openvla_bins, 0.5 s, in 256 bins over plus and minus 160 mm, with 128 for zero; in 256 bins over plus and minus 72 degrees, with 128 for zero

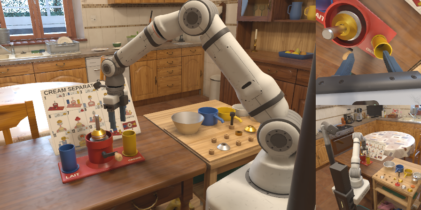R -159 68 1038, 3 94 34, 38 -32 87, 66. Base. Camera 582, -3 -94 -33

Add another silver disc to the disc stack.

221 129 155 127 125 127 154 128 128 128
